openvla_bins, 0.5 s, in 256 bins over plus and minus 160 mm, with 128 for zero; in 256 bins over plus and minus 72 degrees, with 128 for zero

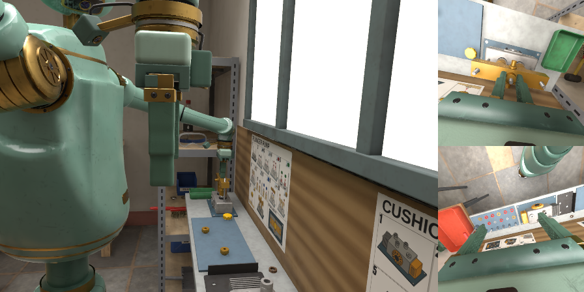R -57 14 316, -3 99 16, -10 -16 98, 110. L 14 128 1295, -7 99 15, -15 -16 97, 21. Base. Camera 480, 3 -99 -16

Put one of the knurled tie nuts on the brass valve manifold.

128 128 128 128 128 128 255 128 129 128 128 128 128 92 128 128 128
